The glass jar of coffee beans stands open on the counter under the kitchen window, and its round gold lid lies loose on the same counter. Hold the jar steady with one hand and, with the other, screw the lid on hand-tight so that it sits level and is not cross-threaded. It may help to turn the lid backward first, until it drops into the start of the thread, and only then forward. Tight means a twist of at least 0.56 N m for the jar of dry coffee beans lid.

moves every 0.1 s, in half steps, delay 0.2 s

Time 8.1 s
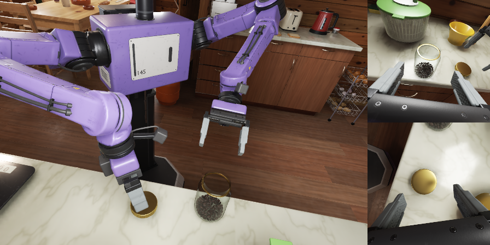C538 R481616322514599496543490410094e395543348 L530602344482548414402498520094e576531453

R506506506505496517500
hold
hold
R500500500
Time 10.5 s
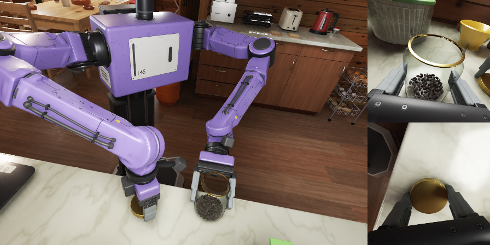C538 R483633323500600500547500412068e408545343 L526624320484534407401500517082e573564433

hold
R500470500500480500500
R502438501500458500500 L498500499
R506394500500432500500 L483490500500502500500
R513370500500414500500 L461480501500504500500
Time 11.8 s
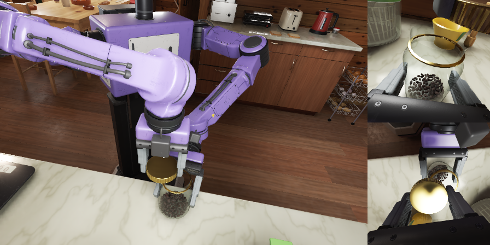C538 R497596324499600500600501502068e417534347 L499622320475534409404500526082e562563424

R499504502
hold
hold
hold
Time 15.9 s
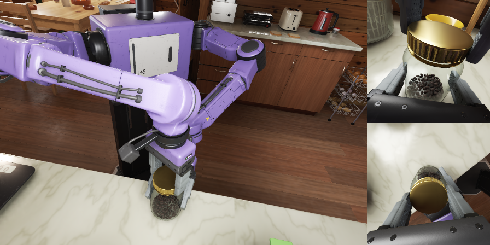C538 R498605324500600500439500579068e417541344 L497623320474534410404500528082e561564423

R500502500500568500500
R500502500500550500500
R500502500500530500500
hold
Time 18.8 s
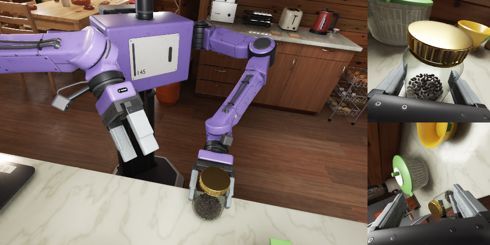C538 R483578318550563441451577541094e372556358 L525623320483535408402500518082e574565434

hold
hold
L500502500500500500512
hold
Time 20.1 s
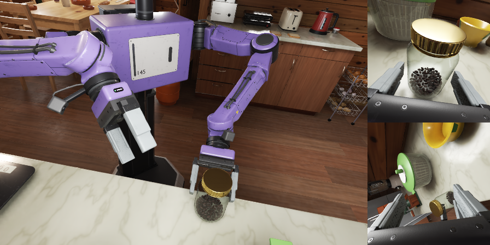C538 R483579318552561440452578539094e372557358 L527622329484539409402500517094e578555440

R498500499 L516454580520500497500
L511456568517500495500
L509462550514500497500
L505476532
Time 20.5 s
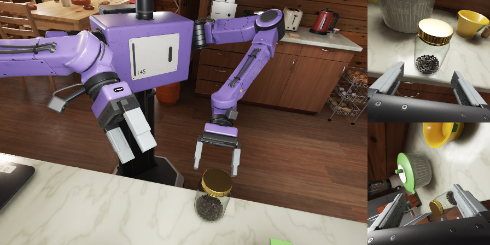C538 R483579318552561440452578539094e372557359 L530614344485550415402500517094e578538449

hold
hold
hold
hold
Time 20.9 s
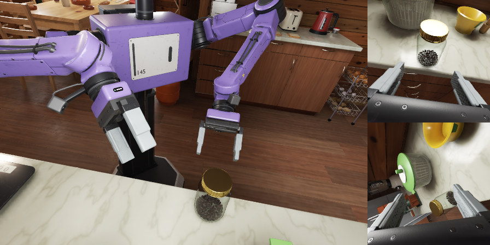C538 R483579318552561440452578539094e372557359 L531610350485554417402500517094e576532452

L500498500
hold
hold
hold
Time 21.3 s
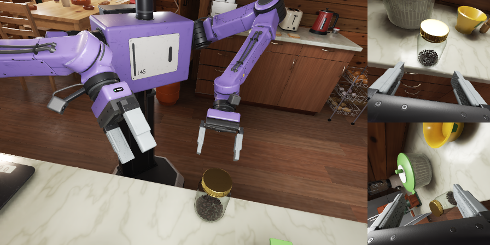C538 R483579318552561440452578539094e372557359 L531610349485554417402500517094e576532452

hold
hold
hold
hold
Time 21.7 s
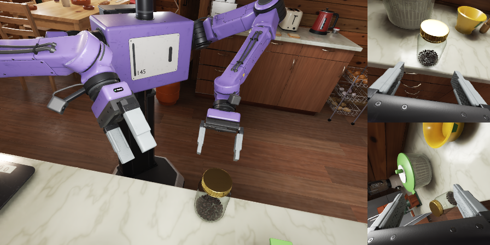C538 R483579318552561440452578539094e372557359 L531610349485554417402500517094e576532452

hold
hold
hold
hold
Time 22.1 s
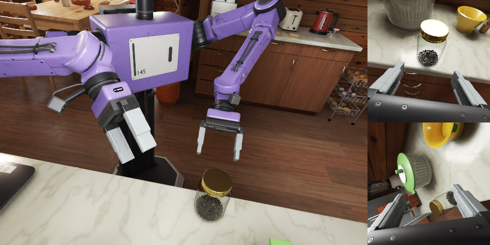C538 R483579318552561440452578539094e372557359 L531610349485554417402500517094e576532452

done
